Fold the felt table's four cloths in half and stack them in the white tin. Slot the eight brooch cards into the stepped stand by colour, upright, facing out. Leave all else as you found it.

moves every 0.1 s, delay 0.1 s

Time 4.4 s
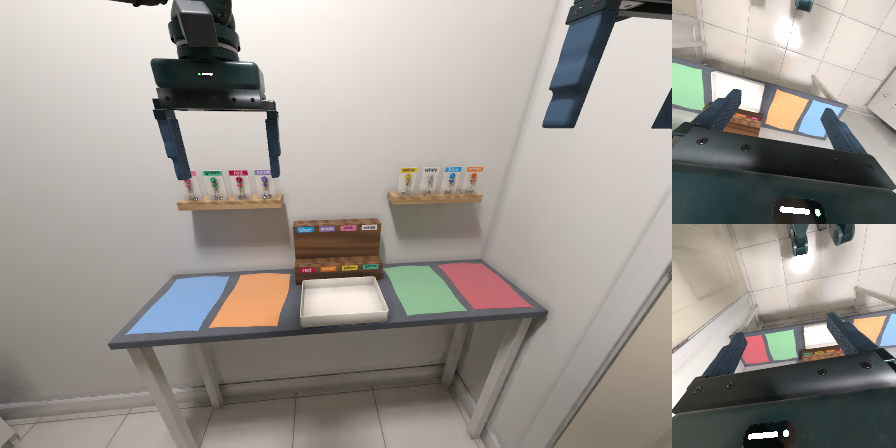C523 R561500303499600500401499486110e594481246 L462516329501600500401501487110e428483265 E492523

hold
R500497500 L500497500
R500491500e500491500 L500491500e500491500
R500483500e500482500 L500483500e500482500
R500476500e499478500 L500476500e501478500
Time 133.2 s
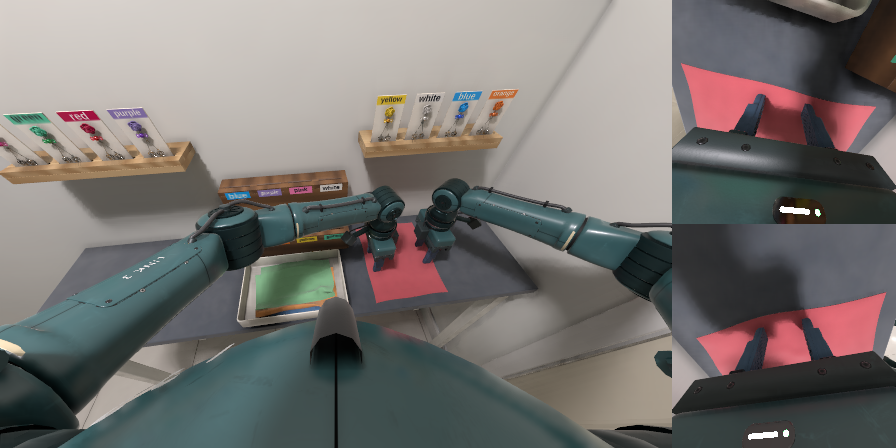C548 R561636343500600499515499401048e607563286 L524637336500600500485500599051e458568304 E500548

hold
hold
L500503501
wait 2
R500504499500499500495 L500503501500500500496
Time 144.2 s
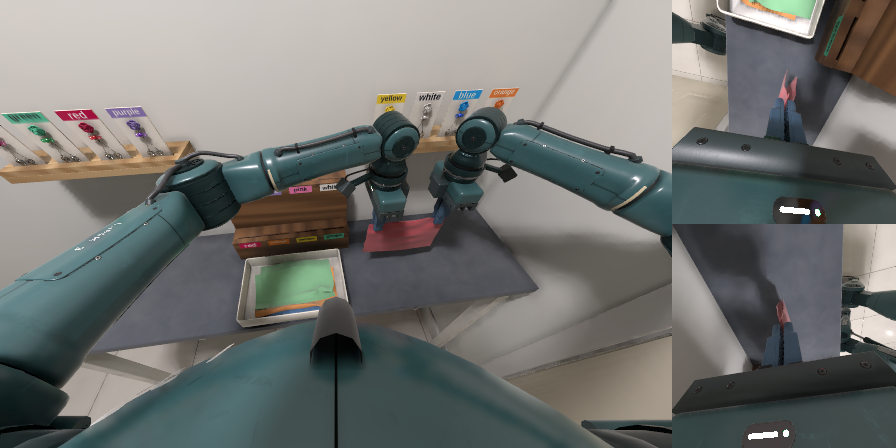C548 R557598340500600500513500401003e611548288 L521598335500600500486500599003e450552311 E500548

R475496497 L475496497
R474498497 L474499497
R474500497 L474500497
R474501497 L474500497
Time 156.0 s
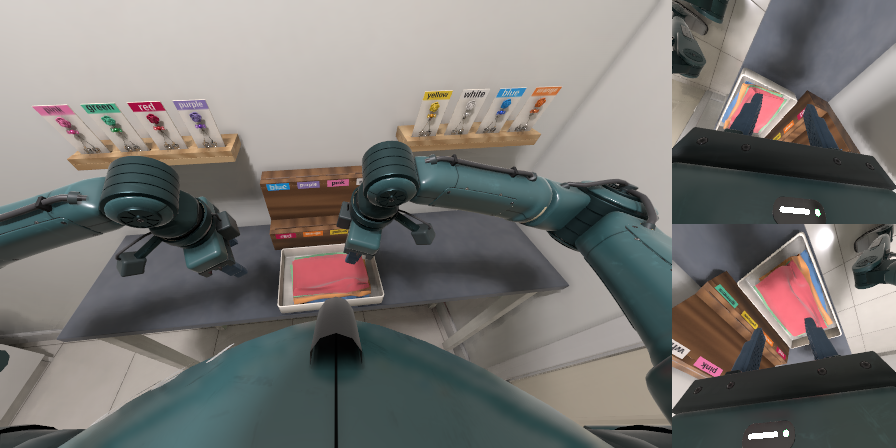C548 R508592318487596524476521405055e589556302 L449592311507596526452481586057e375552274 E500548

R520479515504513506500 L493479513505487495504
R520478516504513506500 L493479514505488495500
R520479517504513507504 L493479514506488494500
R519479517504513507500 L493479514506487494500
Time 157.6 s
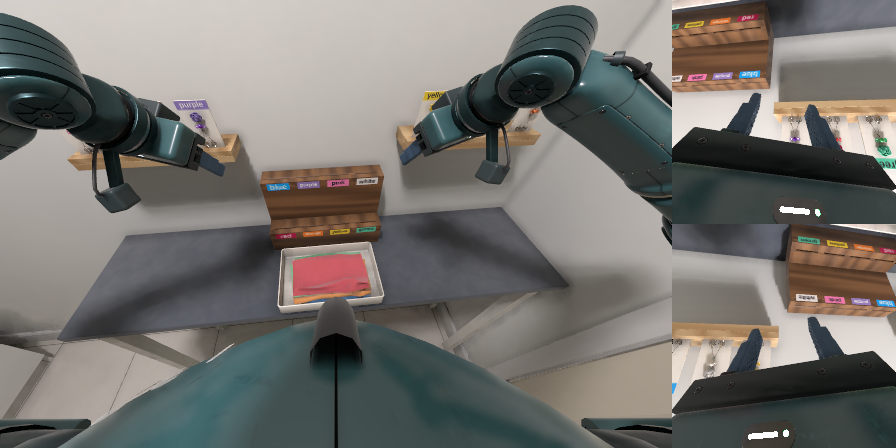C548 R538556347484578560409512461063e610547289 L438557336502579562402489517061e374543274 E500548

R515482516505513506500e503493498 L495481513506487494500
R513483514504511506500 L496483513505488495500
R512485512503510505500 L496486511504490496500
R509490509502508504500 L496490508504493497500
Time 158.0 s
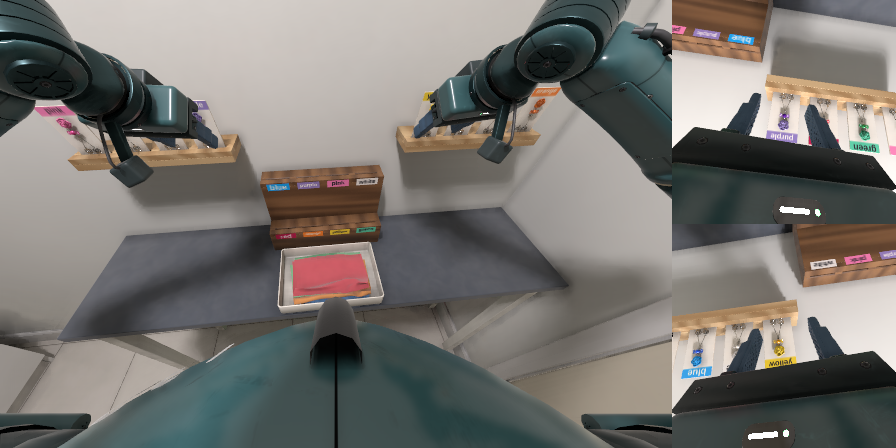C548 R545548353489573568402504481063e611544288 L436549342495573568400496498061e377542279 E500548

R506493507502505503500 L497492505503495498500
R503496503501503501500 L499496503
R501499501
L500500500
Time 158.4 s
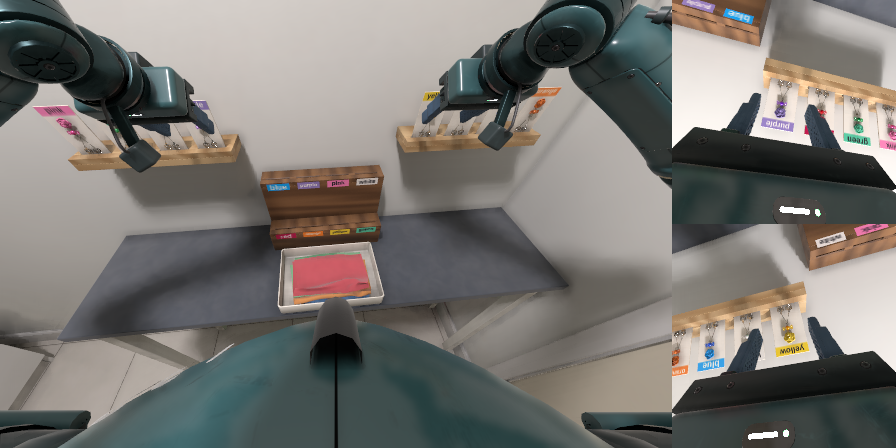C548 R548545356493571570401500490063e611544289 L435545345492571570401500489061e378541280 E500548

hold
L500500500
R500501502 L499501502
R499502504499500500500 L499502504499500499500
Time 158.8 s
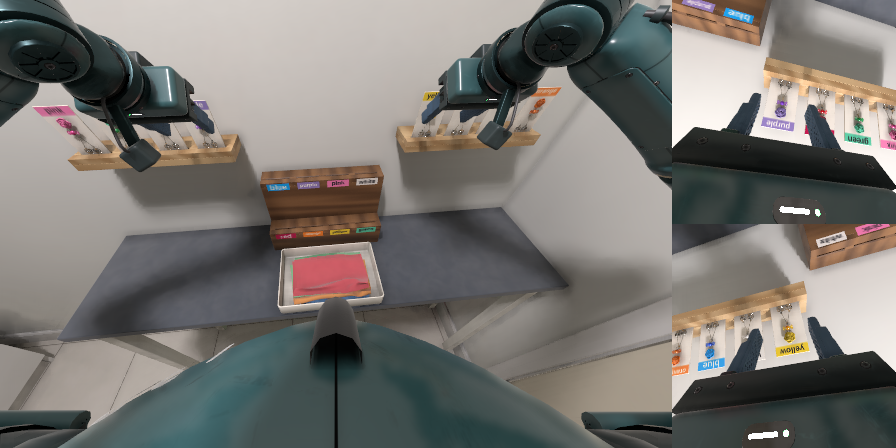C548 R548545357493571570401500490063e611543289 L435545345492571570401500490061e378541280 E500548

R499504506498500500500 L499504506498500499500
R499505508497500500500 L498505509497500500500
R499506511496500500500 L497506511496500500500
R498507512496499500500 L498506512496500499500
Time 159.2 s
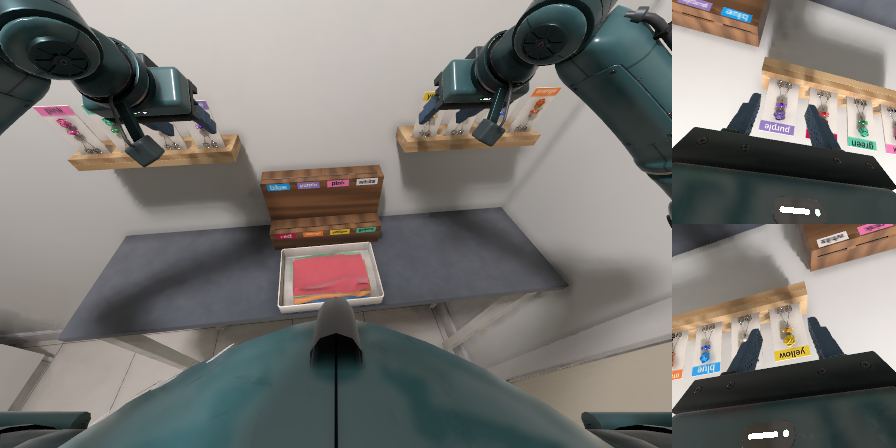C548 R547547360493573568401500490063e609544290 L434547348493573568401500489061e379542281 E500548

R498507513 L498506513
R498506513499500499500 L498506513499500500500
R498506513 L498506513
R499506513 L498506513
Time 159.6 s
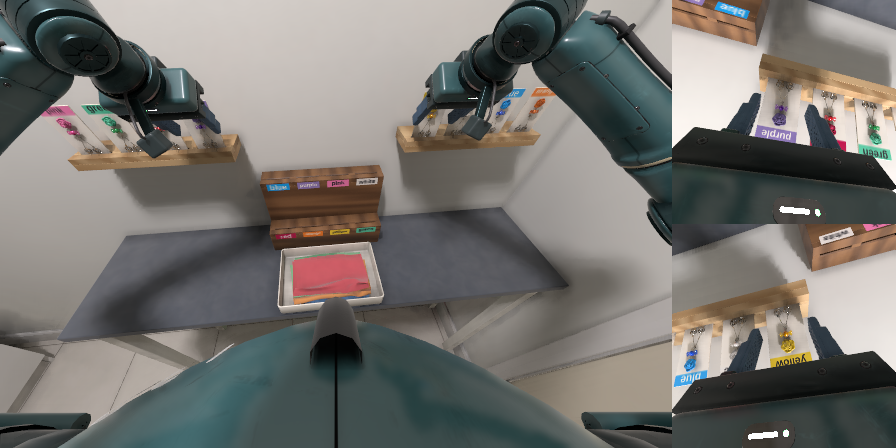C548 R547550366493576565401500489063e606544293 L433550354493576565401500489061e380543283 E500548

R499505512 L499505512
R499504510 L500504510
R499504508 L499504507
R499503505 L499503505
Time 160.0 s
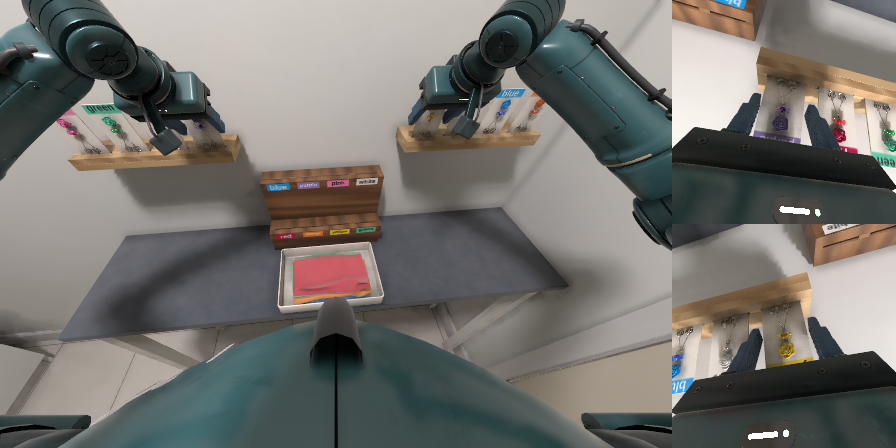C548 R546552370493576565401500489063e604545295 L433552358493576565401500489061e381544284 E500548

R500501503 L500501503
hold
hold
hold
R500500500500500500497 L500499500500500500497
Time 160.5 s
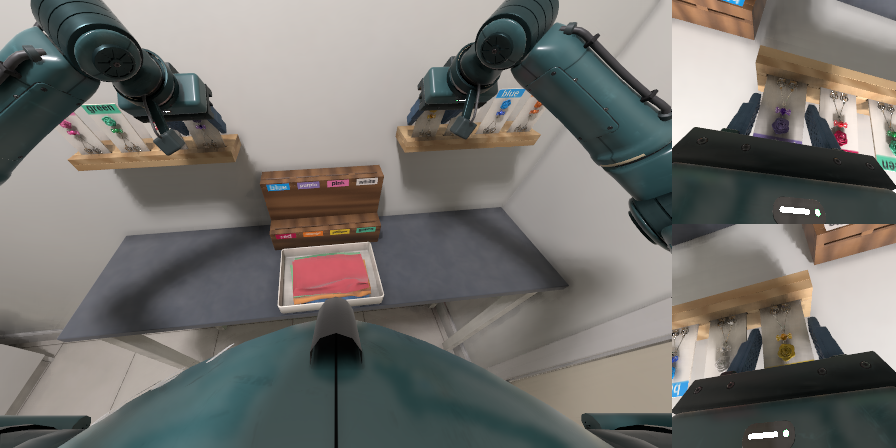C548 R546553372493576565401500489063e603546295 L432553359493576565401500489061e382545285 E500548

hold
R500500500500500500497 L500500500500500500497
hold
R500500500500500500497 L500500500500500500497
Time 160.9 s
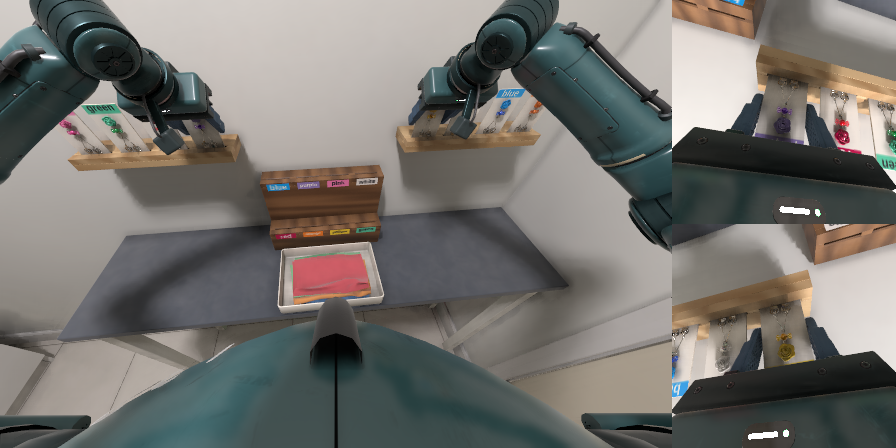C548 R546553372493575565401500489057e603546295 L433552359493576565401500489055e382545285 E500548

hold
R500500500500500500497 L500500500500500500497
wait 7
R500499499 L500499500
R500497499 L500497500
R500495499 L500495500
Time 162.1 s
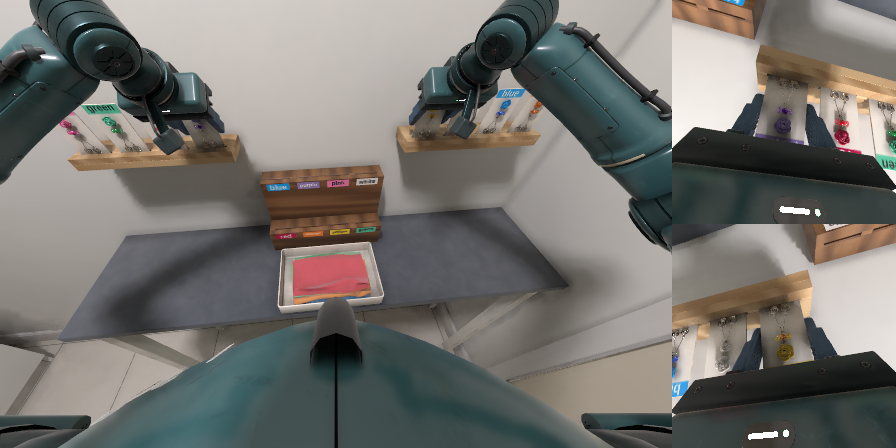C548 R546553372493575565401500489054e603545295 L433552359493576565401500489054e382545285 E500548

R500494499 L500494499
R500494500 L500495499
R500494500 L500495500
R500494500 L500495500
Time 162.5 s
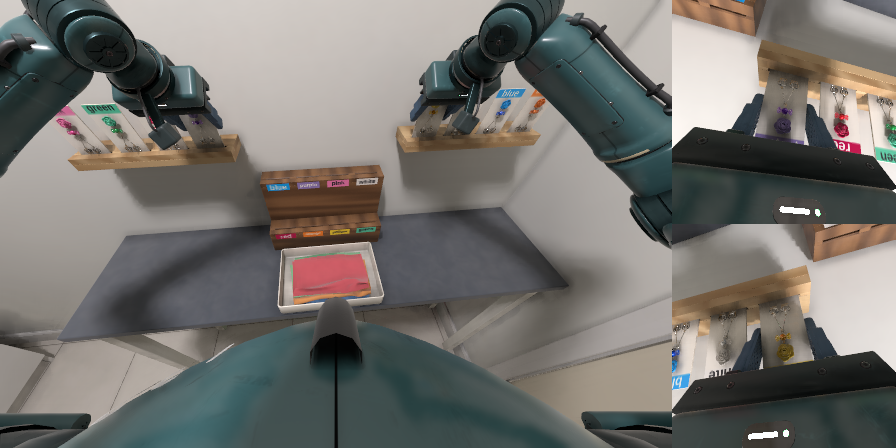C548 R546550371493575565401500489054e603544295 L432550359493576565401500489054e382544285 E500548

R500494500 L500494499
R500495499 L500494499
R500495499 L500494500
R500495500 L500495500
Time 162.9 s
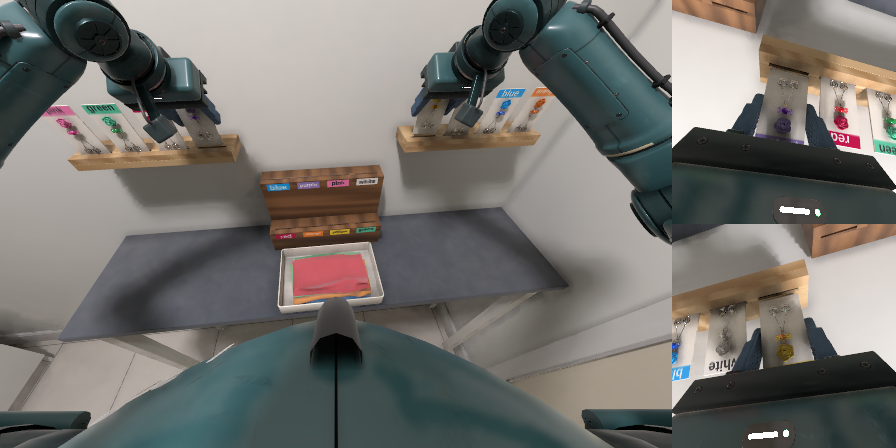C548 R546548371493576565401500489054e602543296 L432548359493576565401500490054e382543286 E500548

R500495500 L500496500
hold
hold
hold
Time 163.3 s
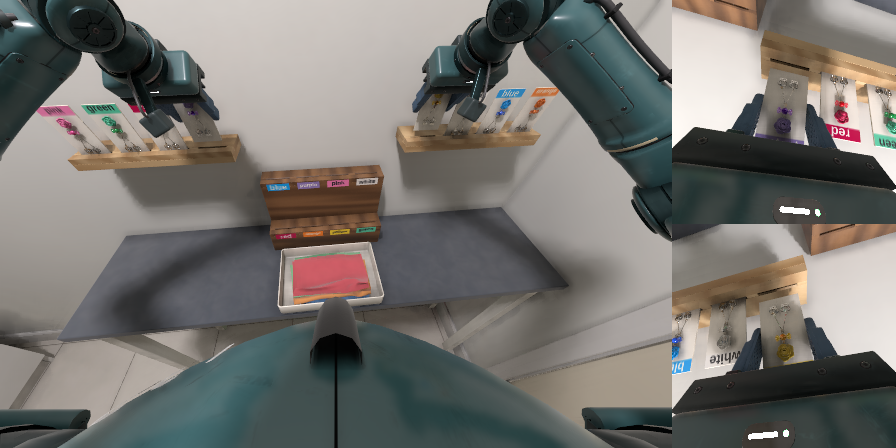C548 R546546371493575565401500489054e602542296 L433546359493576565401500490054e383542286 E500548

L505500500
L510500501
L517499502499500500500e510494511
L523499502
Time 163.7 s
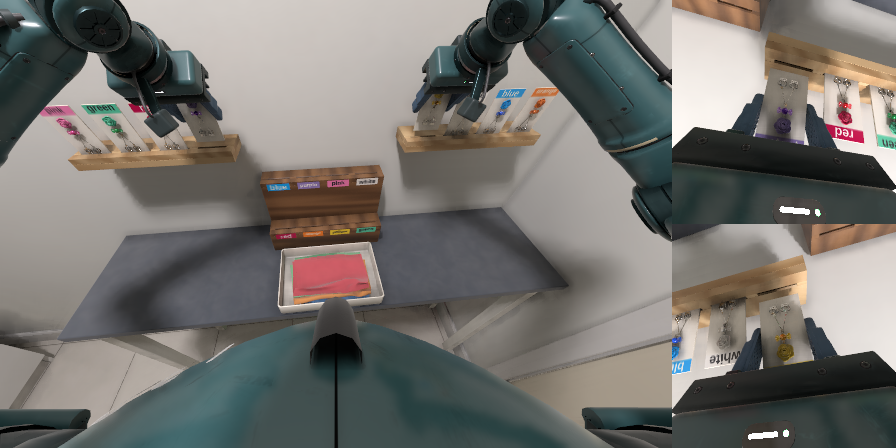C548 R546546371493575565401500489054e602542296 L435546359493576565401500489054e384542288 E500548

L528499502499500500500
L531499503
L532501504499500500500
L532503504
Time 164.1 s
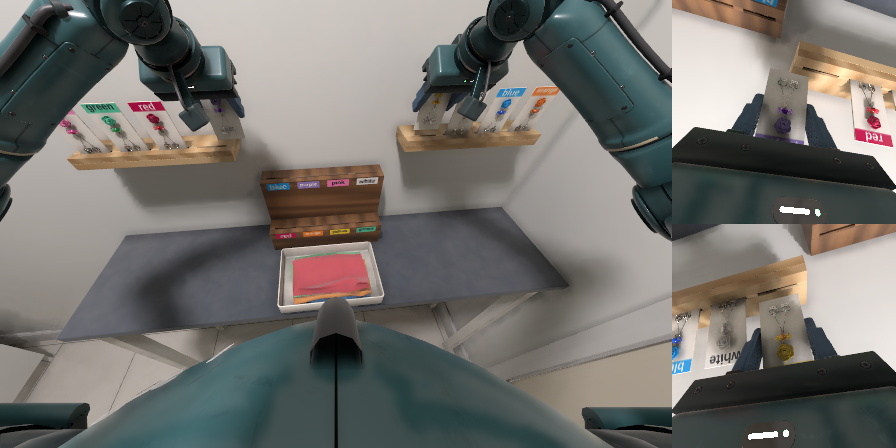C548 R546546371493575565401500489054e602542296 L446545360493577564401500489054e392539295 E500548

L531506505499500500500
L531510506
L529513507499500500500
L527516507498500500500
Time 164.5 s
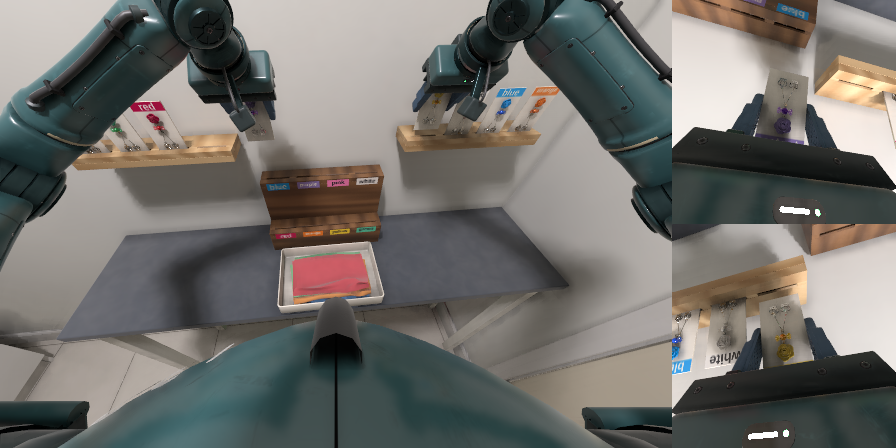C548 R546546371493575565401500489054e602542296 L460548363493578563401500489054e403539303 E500548

L527516507
L527517507499500499500
L526518507
L523520507499501500500e517503506
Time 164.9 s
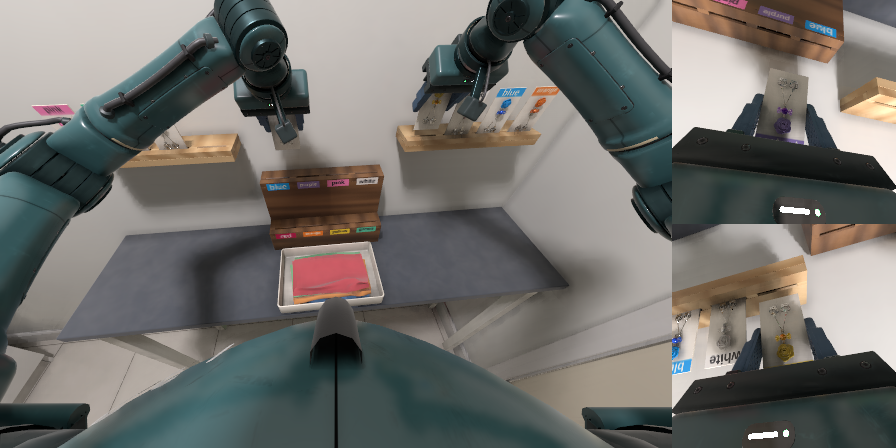C548 R546546371493575565401500489054e602542296 L472555366493579561401500489054e413542307 E500548

L516521507
L509521505
L505518503500500499500
L502512502
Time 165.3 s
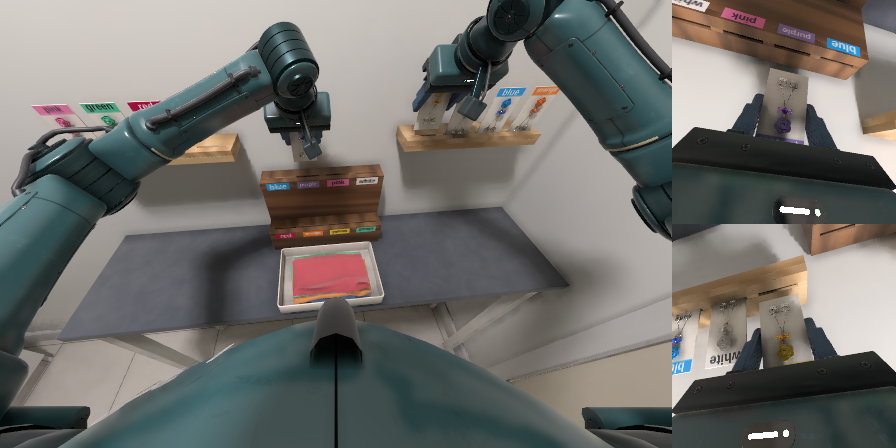C548 R546545371493575565401500489054e602542296 L480564368493580560401499489054e418545309 E500548

L501506501
hold
hold
hold
L499502500
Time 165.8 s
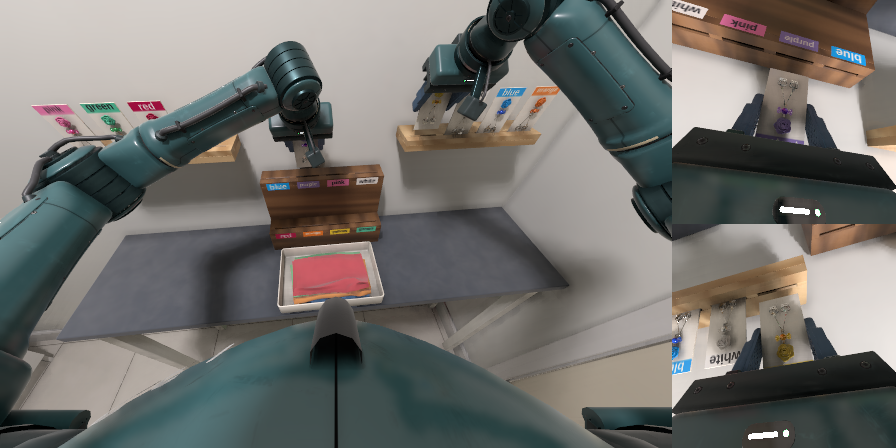C548 R546545371493575565401500489054e602542296 L480568369494580560401500489054e418547309 E500548

L498504500
L498506500
L498508500
L498509500
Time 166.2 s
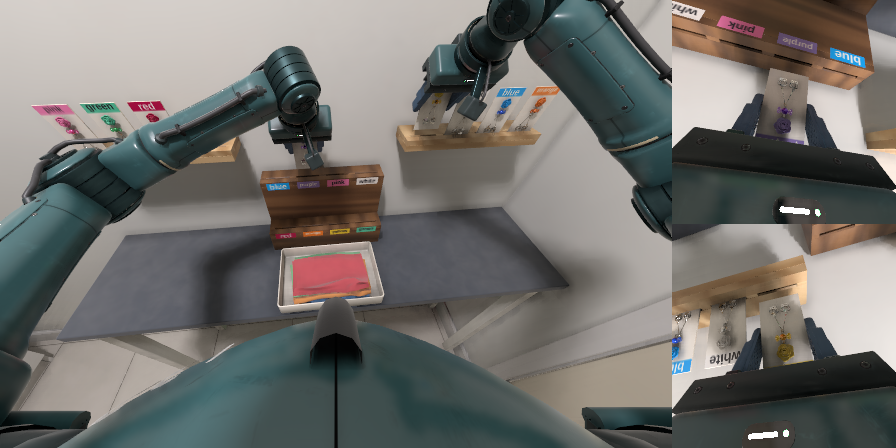C548 R546545371493575565401500489054e602542296 L480569369494580560401500489054e417548308 E500548

L498509499
L499507499
L500505500
hold
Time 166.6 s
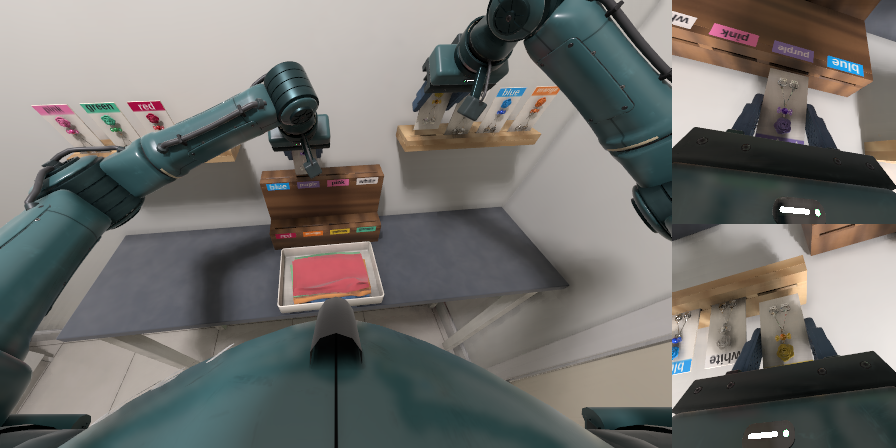C548 R546545371493575565401500489054e602542296 L479573369494580560401500489054e416550308 E500548

hold
L500500500
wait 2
L501501500
L501502500
L500504500
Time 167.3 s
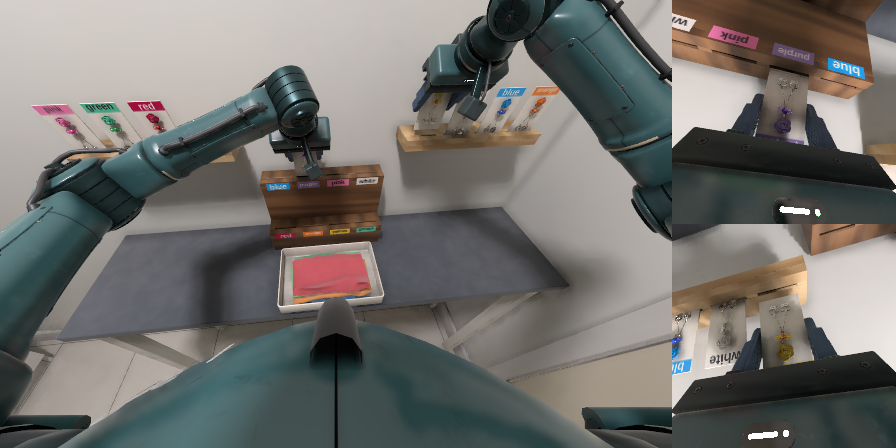C548 R546545371493575565401500489054e602542296 L479574369494580560401500489054e416550308 E500548

L500505500
L500505500
L500504500
L500504500
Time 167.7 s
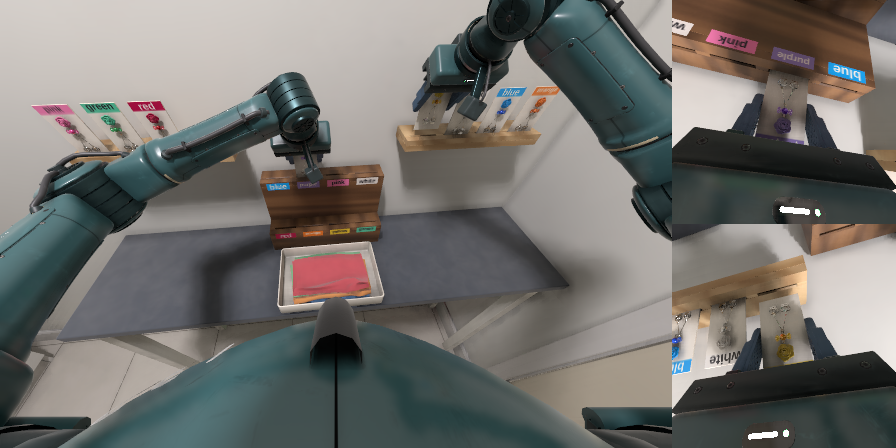C548 R546545371493575565401500489054e602542296 L479576369494580560401500489054e416551307 E500548

L500504500
L500505500
L500504500
L500503500
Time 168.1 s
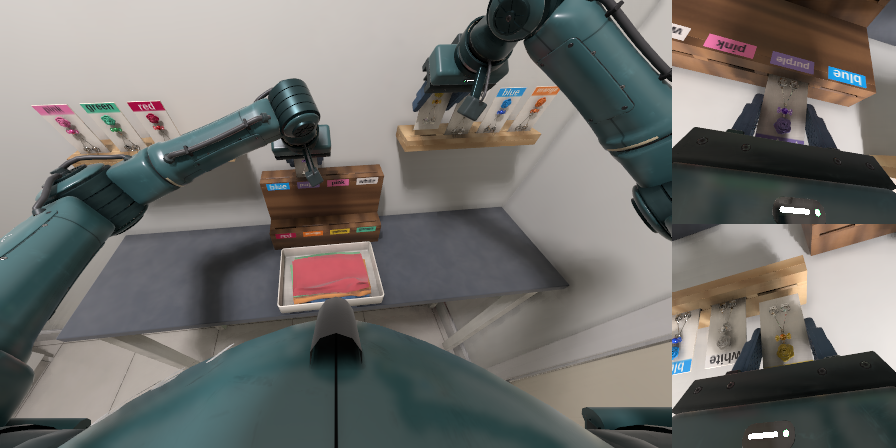C548 R546545371493575565401500489054e602542296 L479578369494580560401500489054e416552307 E500548

L500500500
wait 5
L500500500500500500508
hold
hold
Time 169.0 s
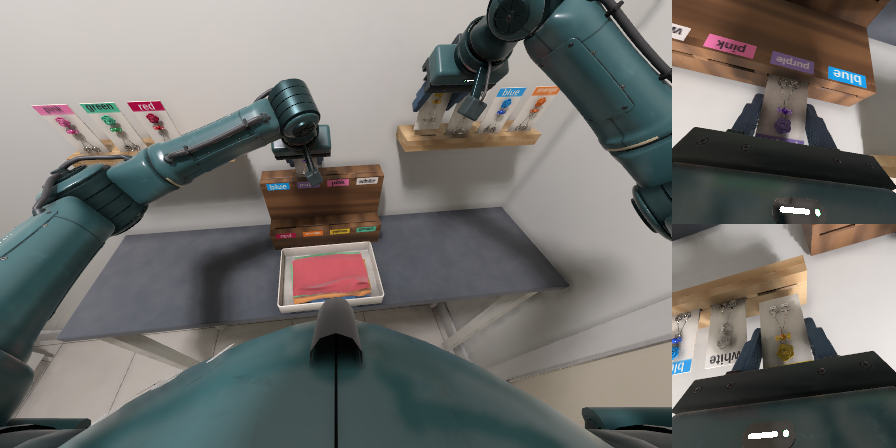C548 R546545371493575565401500489054e602542296 L479577369494580560401500489055e416552307 E500548

hold
hold
hold
R500499496 L501498496
R501499491 L501495490
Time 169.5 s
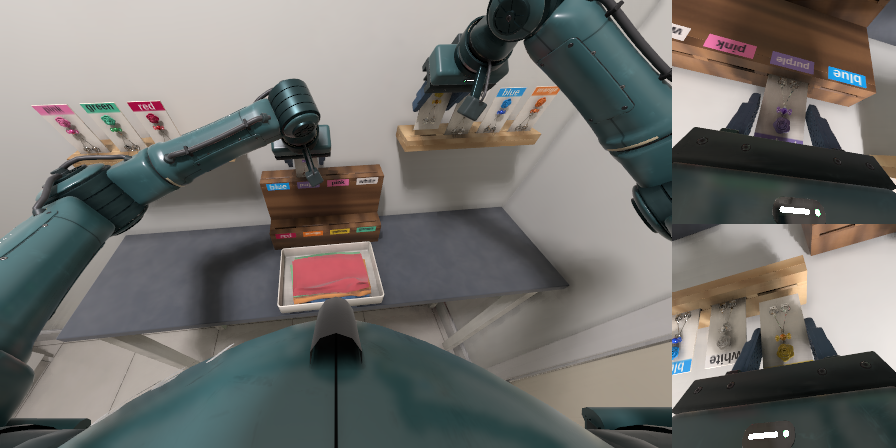C548 R546545371493575565401500489054e602542296 L479577369493580560401500489062e416552307 E500548

R502498485499500500500 L501492483
R502498481 L502490478
R501498478499500500500 L501488474
R499501477499501500500 L498486472
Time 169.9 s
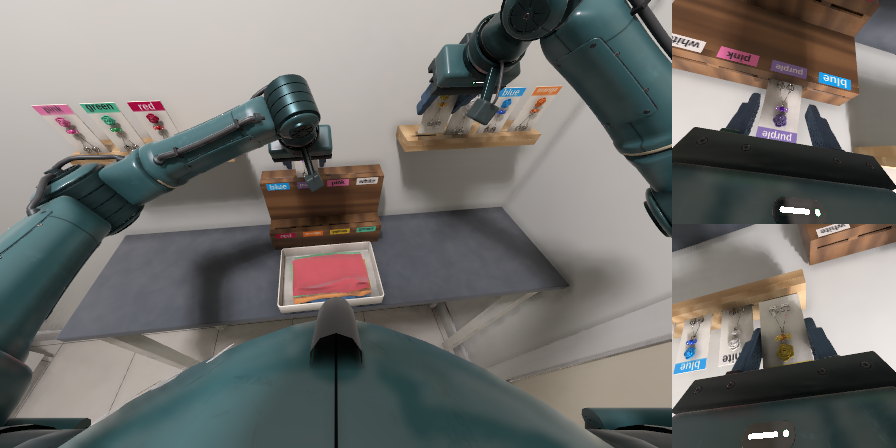C548 R547545364493576565401500489054e604542294 L480574361494579560401500489062e415552307 E500548

R490509482 L488486478
R481519488498500500500 L479487485e478487493
R476523494 L474488491500500500500e472482490
R475524497 L473489494e475486489
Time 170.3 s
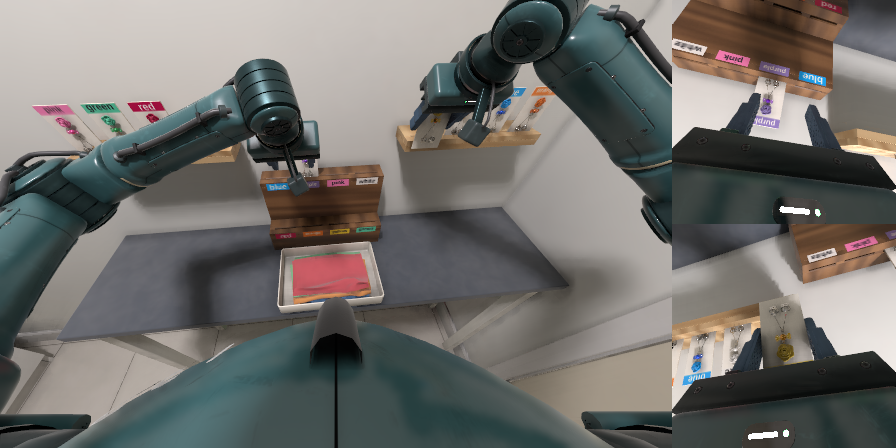C548 R541550357493577563401500490054e605544294 L474568352494579561401500489062e409549305 E500548

R475524497499500500500 L473489494501500501500e477493488
R475524497 L473488494e478495487
R476524497499500500500 L472488494e477494485
R476525496 L472489495
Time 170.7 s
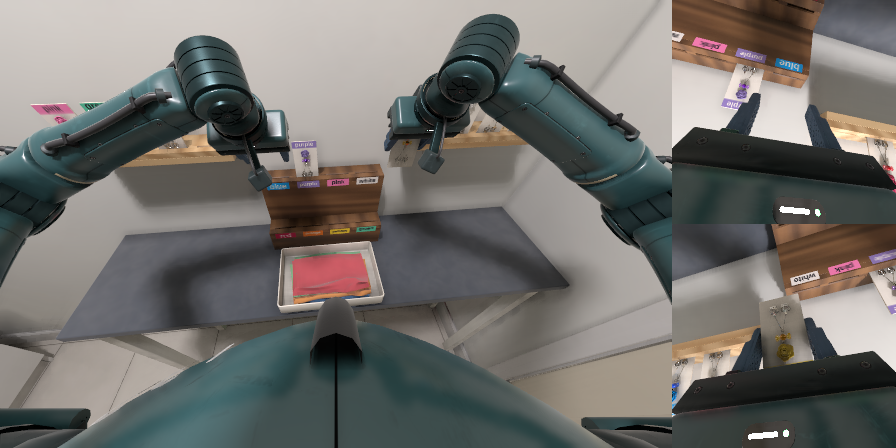C548 R530560356494578562401500490054e599549298 L462562349493579562401500490062e398544300 E500548

R476524496499500500500 L473489495501500500500
R476524497 L473489494
R476524497499500500500 L473489494
R475524497499499500500 L473489494
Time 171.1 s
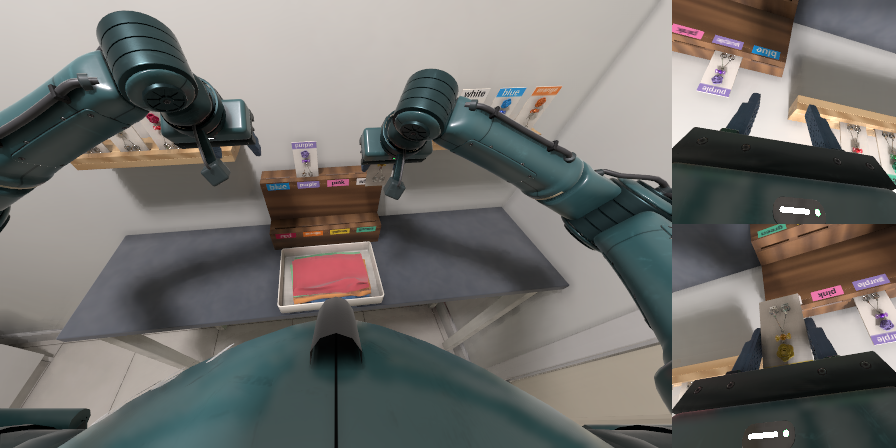C548 R519571354494579561401500490054e592554301 L450557347494578562401500490062e388543292 E500548

R475525497499499500500 L473489494
R476524497499500500500e481507506 L472489495501499501500
R479524500 L471489497
R481525503 L469490498501500500500
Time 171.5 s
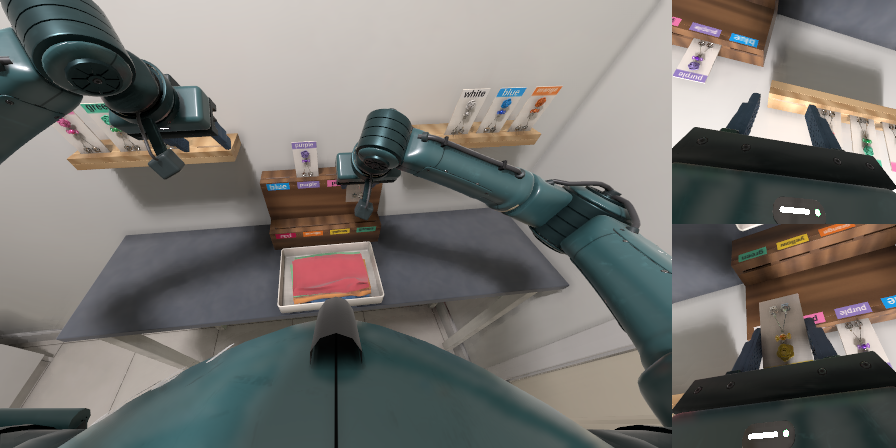C548 R509582353494580560401500490054e584559304 L438552345493577563401500489062e380541283 E500548

R484526505 L468491500501500500500
R486525507 L468492501501500500500
R489523507 L470493502501500500500
R491520506 L474494502
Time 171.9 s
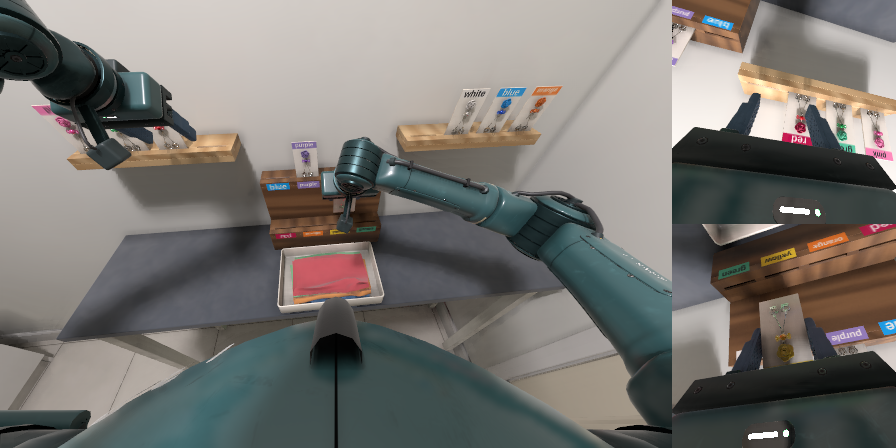C548 R502593355494580560401500489054e578564304 L424548345493577564401500489062e373540273 E500548

R492515505 L481495501501500501500
R495510503 L487496501
R497505501 L493498500
hold
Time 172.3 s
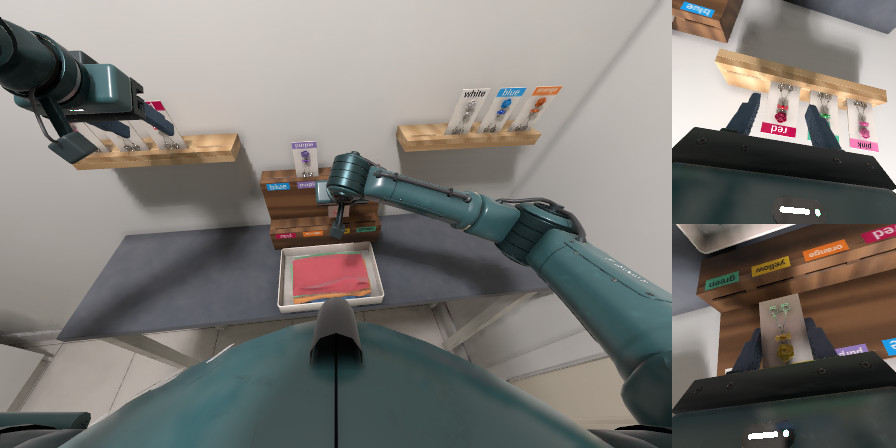C548 R499599357493580560401500489054e575567304 L416546345493576565401500489062e370540266 E500548

L500500500
hold
R501500501
R501502501 L500501502
R501503501499500500500 L500502504
R501505501 L499504507500500499500
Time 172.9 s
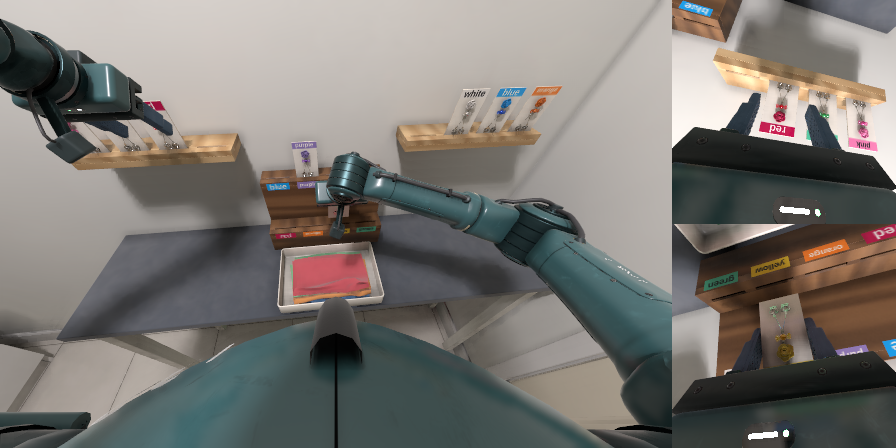C548 R499600357493580560401500489054e575567304 L416546345493576565401499489062e370540266 E500548

R501507502 L498504510
R501508502 L498505512
R501508501 L499506513
R501507501 L499506514e502500505
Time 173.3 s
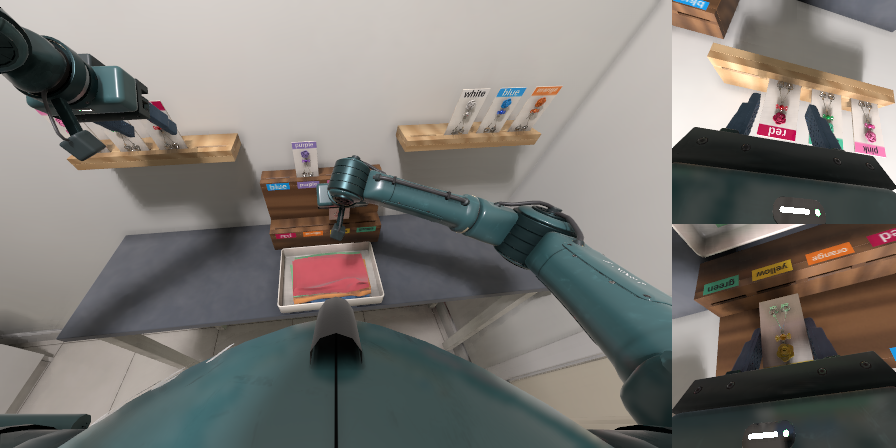C548 R499602358493580559401500489054e575568303 L415548349493576565401500489062e370541268 E500548

R501506500 L499506513
R500504500 L499505512
R500504500 L499504511
R500503500 L499503508
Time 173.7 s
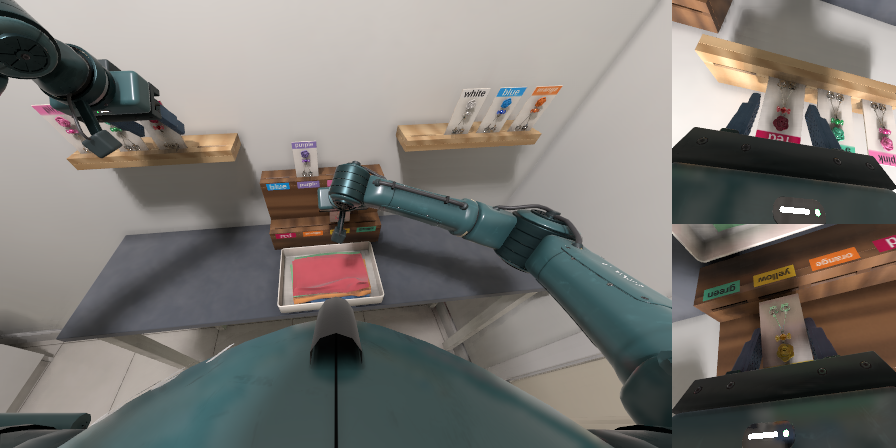C548 R500605358493580559401500489054e575569303 L414551355493576565401500489062e372541270 E500548

R500502500 L499502505
L500501502
hold
hold
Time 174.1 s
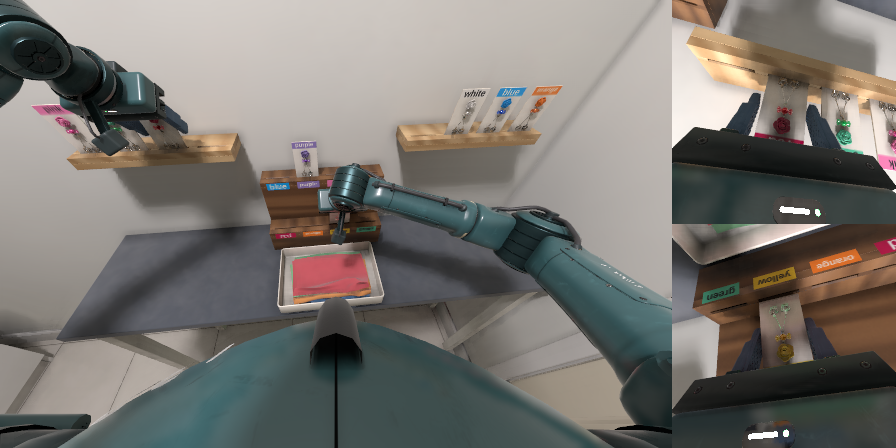C548 R500606358493580559401500489054e575570302 L414552358493576565401500489062e372542271 E500548

hold
R500500499
R500501499
R500503500
R500505500
R500505500
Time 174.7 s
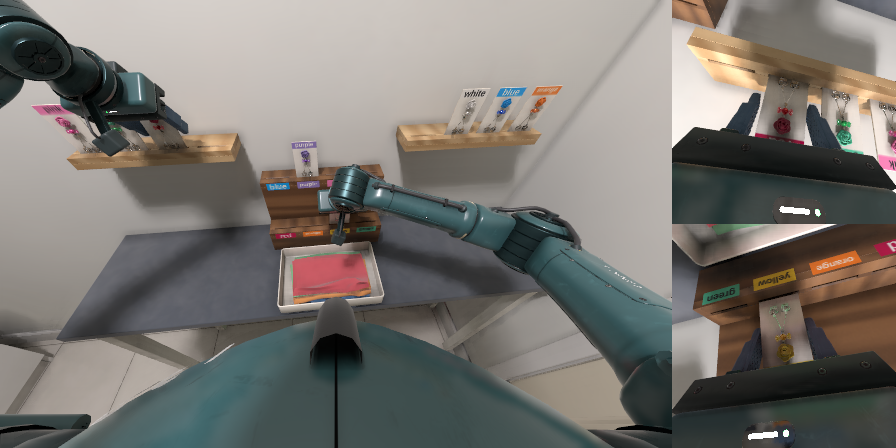C548 R500606358493580559401500489054e575570302 L414552358493576565401500489062e372542271 E500548

R500504500
R500504499e500498501
R500504499
R500505499499499500500
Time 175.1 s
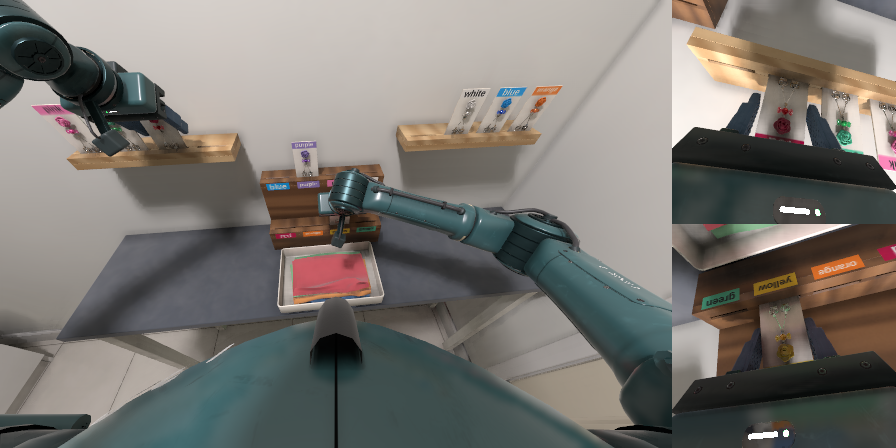C548 R500608358493580560401500489054e575570302 L414552358493576565401500489062e372542271 E500548

R500505500
hold
R500500500500500500500
hold
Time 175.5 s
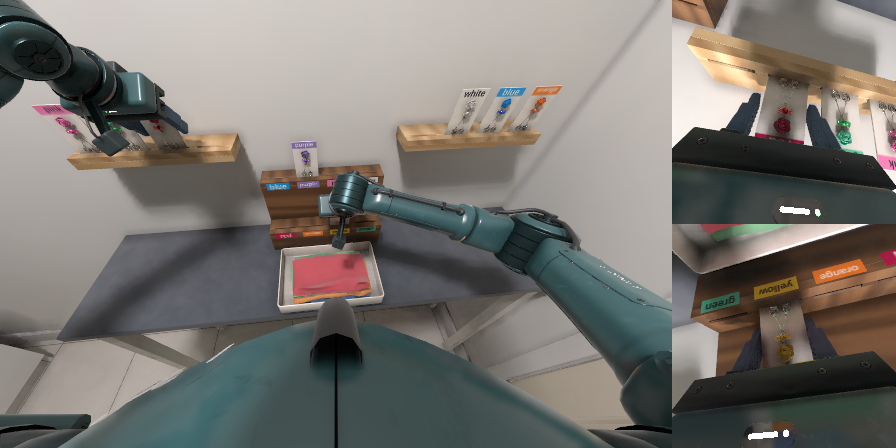C548 R500610358493580559401500488054e575571302 L414552358493576565401500489062e372542271 E500548

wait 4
R500500500500500500508
hold
hold
hold
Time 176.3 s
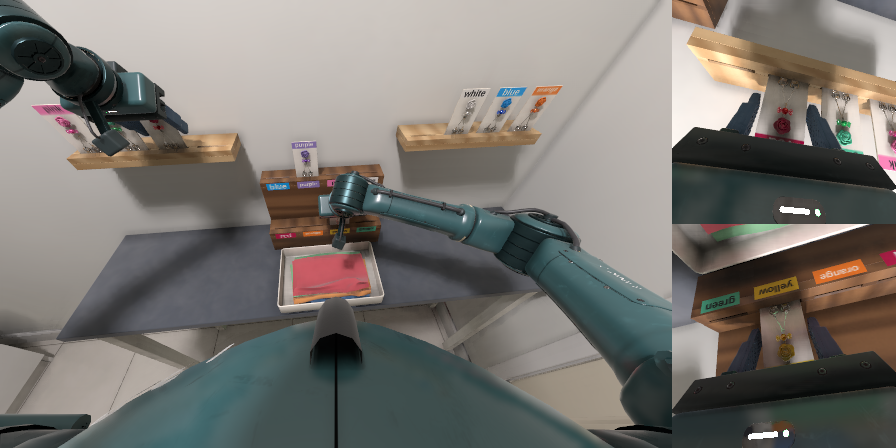C548 R500610358493580559401500488062e575571302 L414552358493576565401500489062e372542271 E500548

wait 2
L500500500500500500497
hold
L500500500500500500497
L500500500500500500497
L500500500500500500497
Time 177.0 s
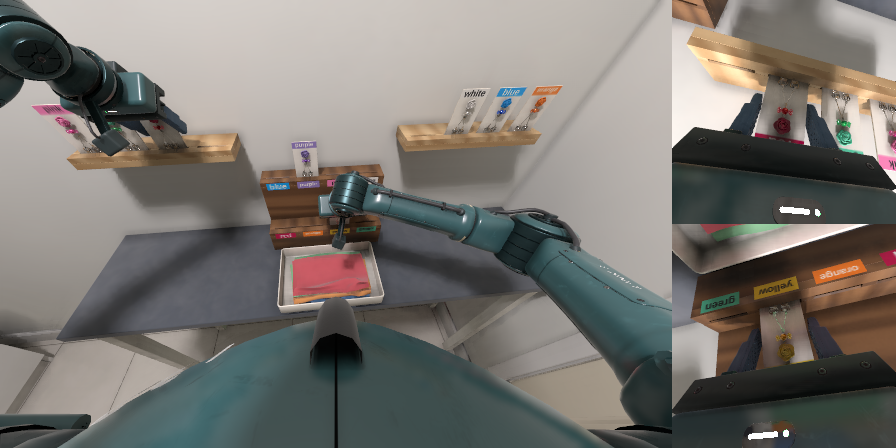C548 R500610358493580559401500488062e575571302 L414552358493576565401500489058e372542271 E500548

L500500500500500500497
R500500499 L500500500500500500497
hold
L500500500500500500497
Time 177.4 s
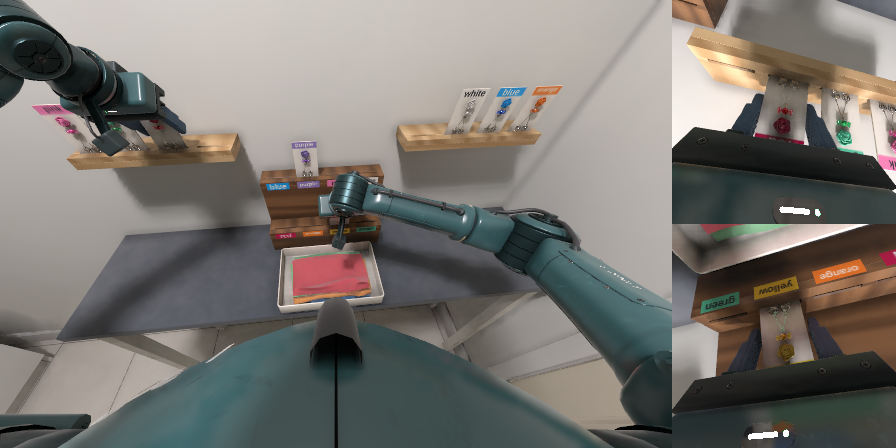C548 R500610358493580559401500488062e575571302 L414552358493576565401500489055e372542271 E500548

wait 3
L500499500
L500497500
L500495500
L500494499
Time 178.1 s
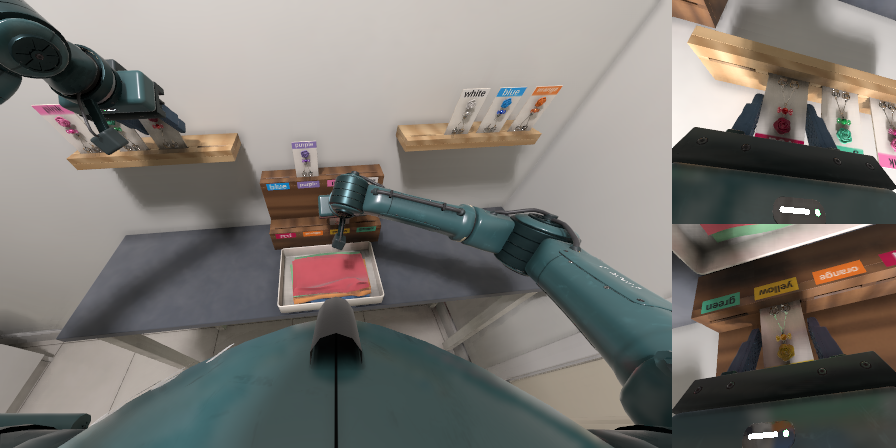C548 R500610358493580559401500488062e575571302 L414551358493576565401500489054e372541272 E500548

L500494499
L500494500
L500494500
L500495500
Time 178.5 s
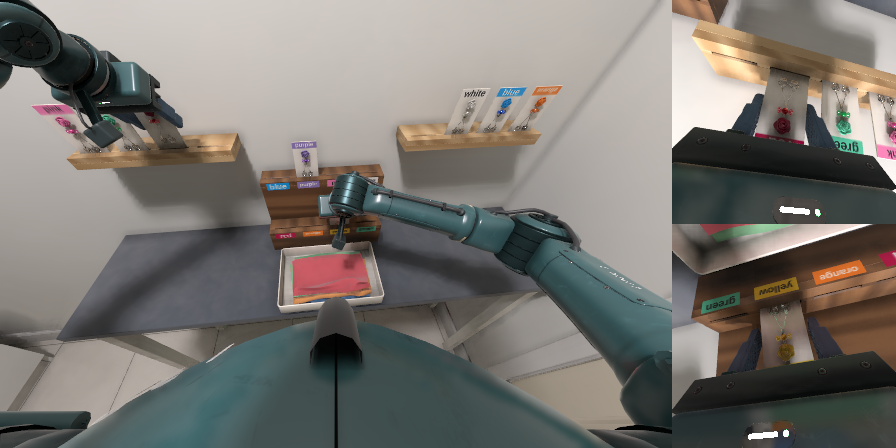C548 R500610358493580559401500488062e575571302 L414548358493576565401500489054e373541272 E500548

L500495499
L500494499
L500496500
hold
